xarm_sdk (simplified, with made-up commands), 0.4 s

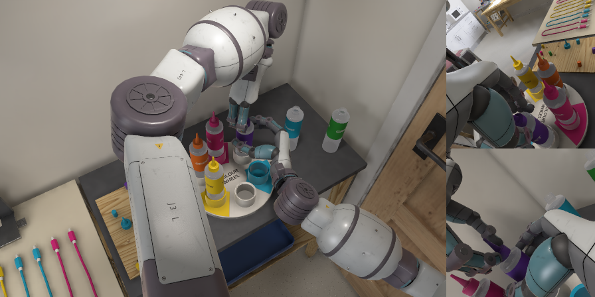R 756 44 936, 73 66 -20, 67 -74 0, 62, tips 21 17 153, 34 99 154, 9 100 154. L 769 56 997, 0 0 -100, 90 -43 0, 36, tips 22 -30 153, 34 -86 154, 9 -86 154. Base. Camera 129 215 1757, 58 -10 -81, -18 -98 -1
right.set_servo_cartesian([755.8, 43.6, 936.4, -179.1, -78.5, 41.4])
right.set_gripper_position(446)
right.move_thumb(21.4, 16.7, 153.2)
right.move_index(34.1, 99.3, 154.2)
right.move_middle(8.9, 99.7, 154.4)
left.set_servo_cartesian([768.9, 56.2, 997.5, -179.9, 0.1, 64.4])
left.set_gripper_position(256)
left.move_thumb(21.8, -29.6, 152.8)
left.move_index(33.6, -85.7, 154.3)
left.move_middle(9.2, -86.0, 154.2)
base.move(0.0, 0.0, 0.0)

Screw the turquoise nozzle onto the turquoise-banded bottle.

right.set_servo_cartesian([720.3, 8.6, 934.4, -179.0, -78.3, 32.5])
right.set_gripper_position(444)
right.move_thumb(21.2, 16.8, 153.2)
right.move_index(34.0, 99.5, 154.9)
right.move_middle(8.9, 99.7, 154.6)
left.set_servo_cartesian([764.4, 63.2, 1041.8, -179.8, 0.0, 82.4])
left.set_gripper_position(254)
left.move_thumb(21.6, -29.8, 152.8)
left.move_index(34.1, -85.2, 154.3)
left.move_middle(9.2, -85.7, 154.1)
base.move(0.0, -0.1, 0.0)
